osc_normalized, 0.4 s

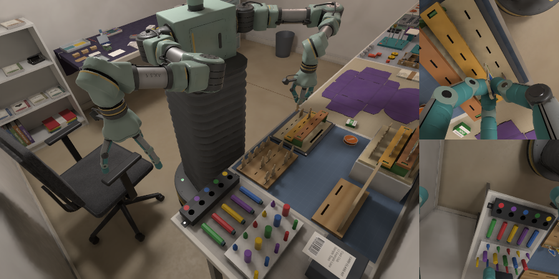R 428 -454 308, 0 0 -100, 0 100 0, 142, tips 0 -82 147, 71 41 147, -71 41 147. L 378 270 147, -5 -2 -100, -97 -22 5, 0, tips 0 10 146, 5 -4 145, -6 -4 145. Base. Camera 947 -486 781, -65 34 -68, 53 84 -9

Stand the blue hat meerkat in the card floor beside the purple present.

[0.001, 0.002, 0.001, 0.000, 0.000, 0.000, -1.00, 0.000, 0.000, 0.000, 0.000, 0.000, 0.000, 0.000, 0.000, 0.000, -0.042, 0.097, -0.325, 0.000, 0.000, 0.000, 0.96, 0.000, 0.000, 0.000, 0.000, 0.000, 0.000, 0.000, 0.000, 0.000, 0.000, 0.000, 0.000]
